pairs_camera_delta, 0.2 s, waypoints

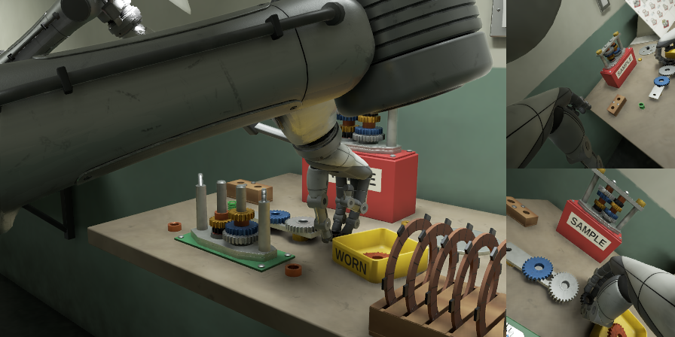R 119 90 826, 1 97 22, 70 -17 70, 21, tips 16 32 134, 25 70 135, 7 70 135, -11 45 61. L -164 -126 1058, 1 97 22, -92 10 -38, 104, tips 9 10 133, 25 -112 135, 6 -113 135, -11 -113 131. Camera 303, -1 -97 -23

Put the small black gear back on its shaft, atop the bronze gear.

R: position x=-8 y=-30 z=-8 rotation rx=+0.0 ry=+0.0 rz=-0.1 grip=-15 thumb thumb_x=+0 thumb_y=+9 thumb_z=-2 index index_x=-1 index_y=-3 index_z=-1 middle middle_x=+0 middle_y=-5 middle_z=-2 ring ring_x=+0 ring_y=+1 ring_z=+0 | L: position x=+0 y=+0 z=+0 rotation rx=+0.1 ry=+0.0 rz=+0.0
